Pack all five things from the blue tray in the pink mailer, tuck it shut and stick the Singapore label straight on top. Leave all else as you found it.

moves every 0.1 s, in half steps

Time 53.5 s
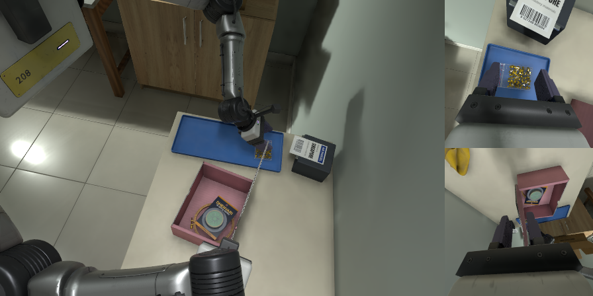C558 R512651280512594532407500536030e427628267 L553698385570571492489500401069e508621457

L512550498
L506544499
L502536500
L500532500
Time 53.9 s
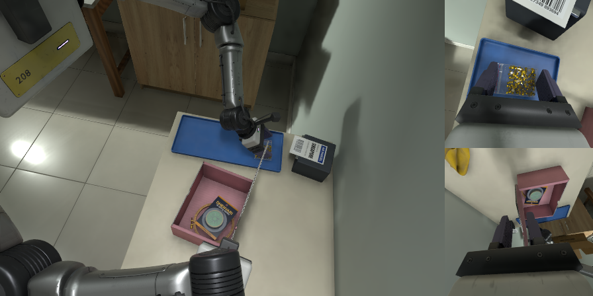C558 R512651280512594532407500536030e427628267 L555707384570571492489500401072e507627453

L500518500
hold
hold
hold
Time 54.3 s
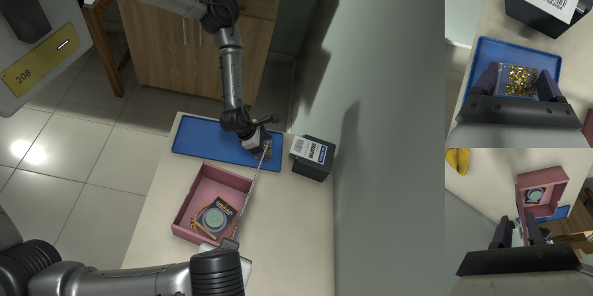C558 R512651280512594532407500536030e427628267 L555708384571570492489500401072e506628453

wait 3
L498504502500500500490
L498504502500500500490
L498504502500500502490
hold
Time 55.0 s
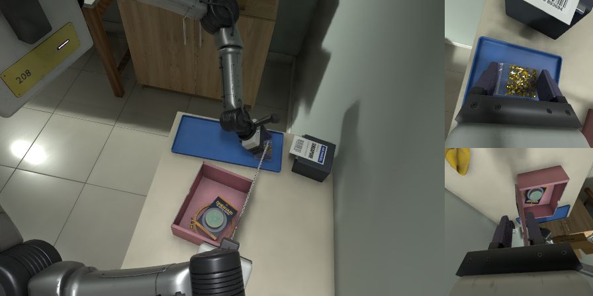C558 R512651280512594532407500536030e427628267 L555708384571570492489500401072e506628453

hold
L496504499500500500490
L498504500500500500490
L498504500502500500490
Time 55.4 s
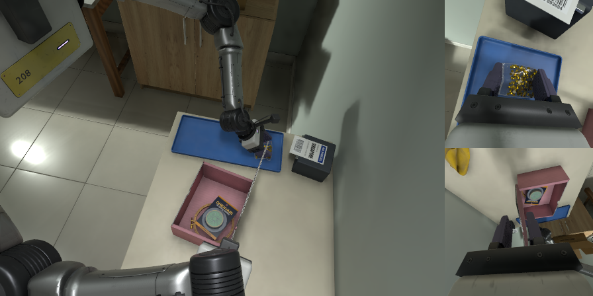C558 R512651280512594532407500536030e427628267 L555708384571570492490500401054e506628453

L498504502502500500490e503494494
L498504502500500500490
L499504504500500502490
L499504504502500502490
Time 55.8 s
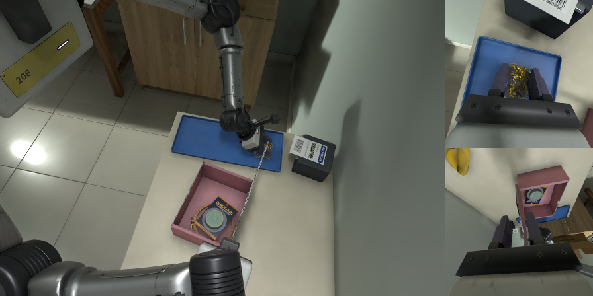C558 R512650280512594532407500536030e427628267 L555708384571570492489499401038e507627452

L498504502502500500490
L498504502500500500490
L497504504500500500490
L499504504502500500490
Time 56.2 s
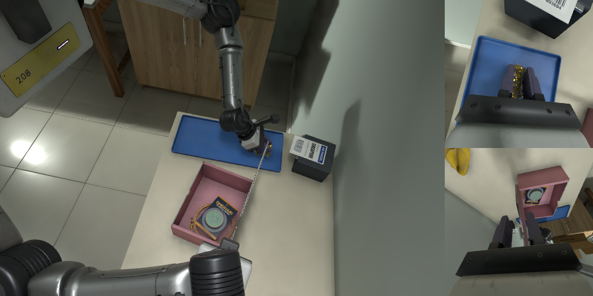C558 R512651280512594532407500536030e427628267 L555708384571570492489499401019e507627452

L499504504502500500490
L500504502502500500492
L499504504502500500495
hold
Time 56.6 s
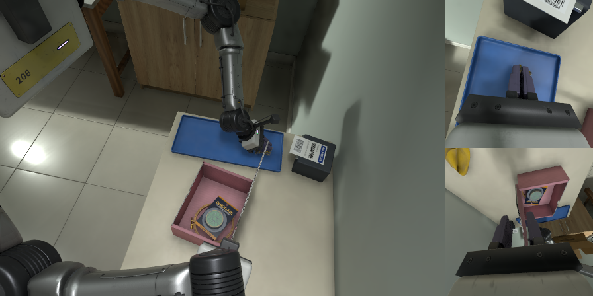C558 R512651280512594532407500536030e427628267 L555708384571570492489500401004e507627452

hold
hold
hold
hold
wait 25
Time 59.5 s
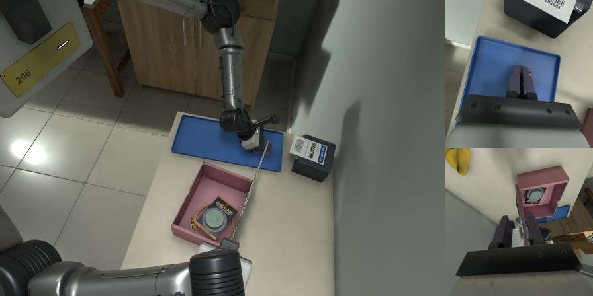C558 R512651280512594532407500536030e427628267 L555708384571570492489500401003e507627452

hold
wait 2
L499478504
L497448504
L486422496500504500500
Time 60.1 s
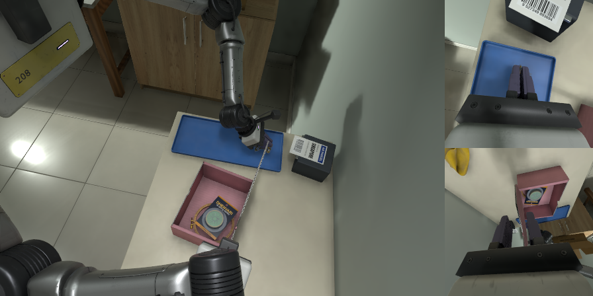C558 R512651280512594532407500536030e427628267 L554701384570571492489500401003e508624454

L470412486500508502500
L447418475500514502500
L432432465500518502500
L424444452502522502500
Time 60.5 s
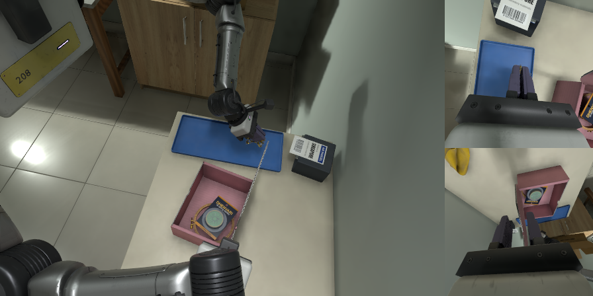C558 R512651280512594532407500536030e427628267 L542684378568571484478500402003e509616459

L427452440502522502500e510478473
L436468423500522500500e511488451
L445484410500522500500e511494435
L452496403500522500500
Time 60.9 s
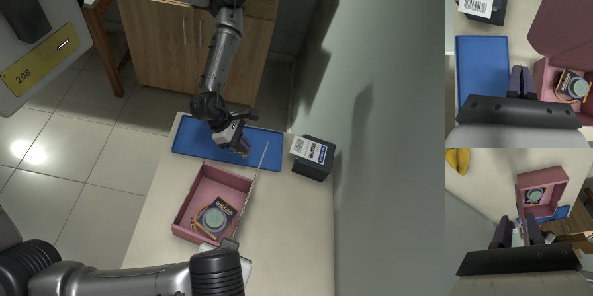C558 R512651280512594532407500536030e427628267 L529679361565572474462500407003e511613450

L459502400500522500500
L463506398498520500500
L461506398498520500500
L461506400500520500500
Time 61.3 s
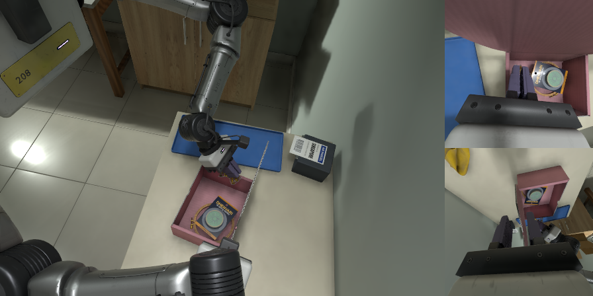C558 R512651280512594532407500536030e427628267 L521680340560571464449500414003e511615432

L461506400500522500500
L463506398498522500500
L464506404498520498500
L470504421498516498500
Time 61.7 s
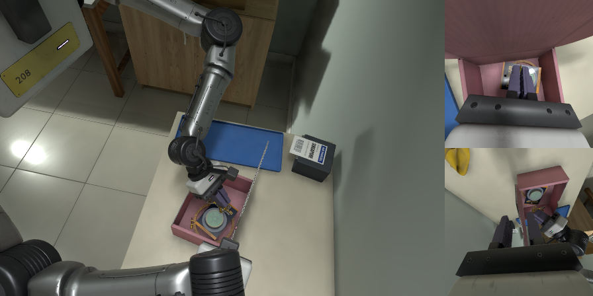C558 R512651280512594532407500536030e427628267 L513681319555571455437500423003e507618415

L477502443500512500500
L490500472
L497500492
hold
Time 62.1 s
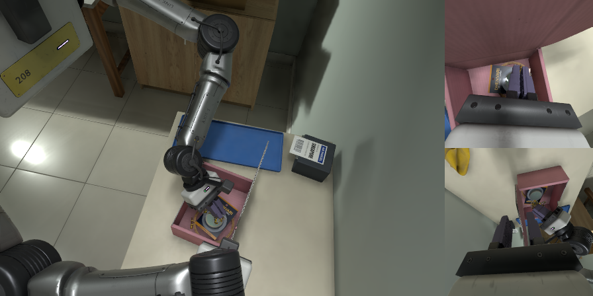C558 R512651280512594532407500536030e427628267 L511681314553571453434500425003e505618409

hold
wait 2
L500522502
L500542502
L498546502
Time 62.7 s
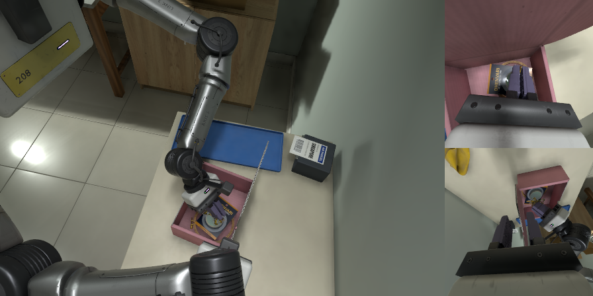C558 R512651280512594532407500536030e427628267 L511686314553571454434500425003e504621409

L498538502
L500530502
L502522500
L500512500
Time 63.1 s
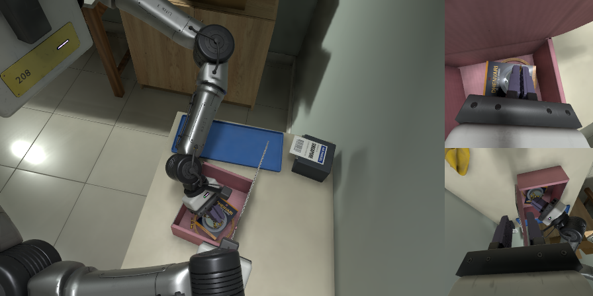C558 R512651280512594532407500536030e427628267 L511692314553571453434500425003e502625408

hold
hold
hold
L500502500500500500533
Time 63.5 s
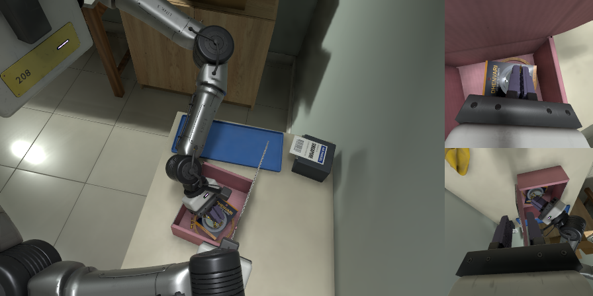C558 R512651280512594532407500536030e427628267 L511693314553571453434500425003e502626408

hold
hold
hold
hold
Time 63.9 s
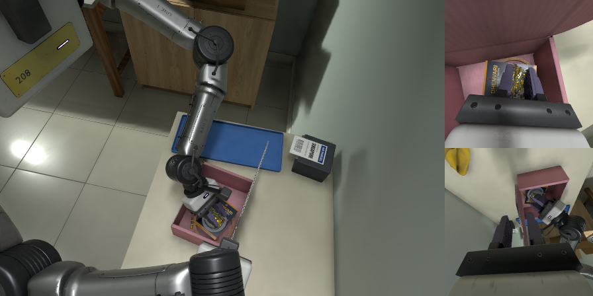C558 R512651280512594532407500536030e427628267 L511693314553571453434500425028e502626408

hold
hold
hold
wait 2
L500484500
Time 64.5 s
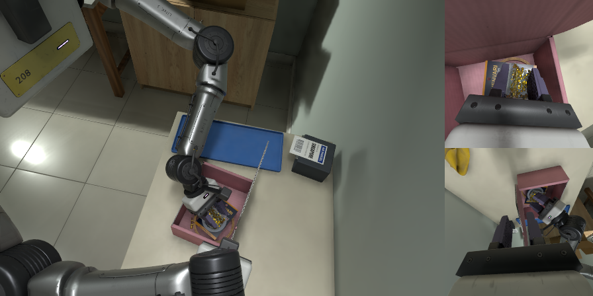C558 R512651280512594532407500536030e427628267 L511693314553571453434500425036e502626408

L500456502498498502500e513468508
L503442521492492513500
L505448551482480532500
L504464573474472547500
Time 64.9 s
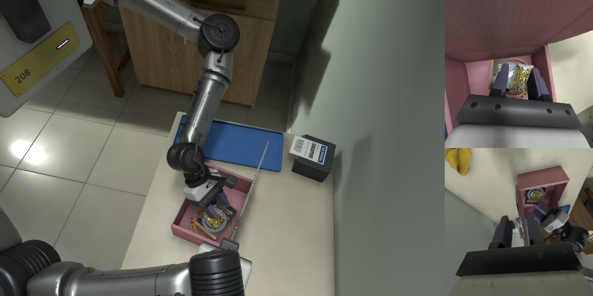C558 R512650279512594532407500536030e427627267 L512683319549573452440488421036e507620415

L503472581471470553500
L504476577471470553500
L506476575471468553500
L508476576471468555500
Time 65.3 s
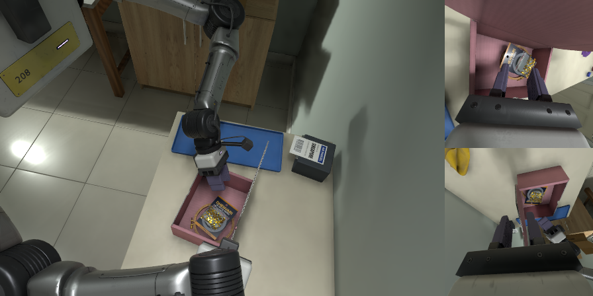C558 R512651280512594532407500536030e427627267 L512677335531577445470453417036e509622440

L514474577473466555500
L521474571477466555500
L530472566480468558500
L538472562484470560500
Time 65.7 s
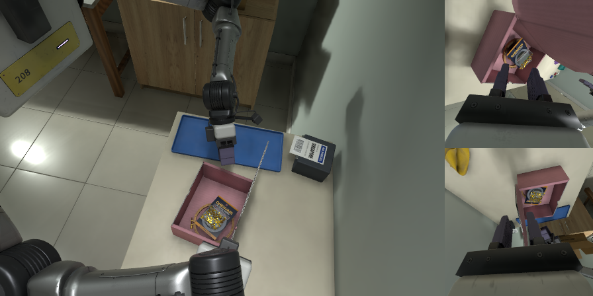C558 R512651280512594532407500536030e427627267 L516672349516576437509436424036e507621460

L547472559488468559500
L551472555490468559500
L554472551492470561500
L556474550494472562500
